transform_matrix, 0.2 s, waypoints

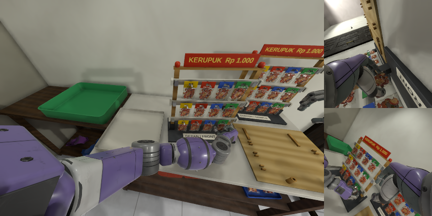R 615 -242 1043, 23 36 -91, 48 77 42, 30, tips 15 24 124, 21 69 125, 3 69 125, -12 70 121. L 683 -57 792, 85 44 -29, -47 89 -1, 47, tips 15 -16 124, 23 -77 125, 6 -78 125, -10 -41 60. Base. Head 29 40. Camera 175 42 1272, 67 37 -64, 49 -87 0
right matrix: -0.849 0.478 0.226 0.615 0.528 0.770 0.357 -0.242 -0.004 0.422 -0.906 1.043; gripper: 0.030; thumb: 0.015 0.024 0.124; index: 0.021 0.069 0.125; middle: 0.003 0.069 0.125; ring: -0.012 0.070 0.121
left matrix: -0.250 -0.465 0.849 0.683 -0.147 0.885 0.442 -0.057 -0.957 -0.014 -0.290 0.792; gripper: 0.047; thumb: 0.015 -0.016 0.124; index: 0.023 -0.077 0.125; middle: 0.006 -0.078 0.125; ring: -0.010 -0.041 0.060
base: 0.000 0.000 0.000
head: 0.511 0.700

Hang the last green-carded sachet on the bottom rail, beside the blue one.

right matrix: -0.853 0.472 0.222 0.616 0.522 0.776 0.355 -0.242 -0.004 0.418 -0.908 1.043; gripper: 0.031; index: 0.021 0.071 0.125; middle: 0.003 0.070 0.125; ring: -0.013 0.070 0.122
left matrix: -0.250 -0.465 0.849 0.683 -0.146 0.885 0.442 -0.057 -0.957 -0.014 -0.289 0.791; gripper: 0.049; thumb: 0.015 -0.015 0.124; index: 0.024 -0.079 0.125; middle: 0.006 -0.079 0.125; ring: -0.010 -0.041 0.061
head: 0.527 0.695
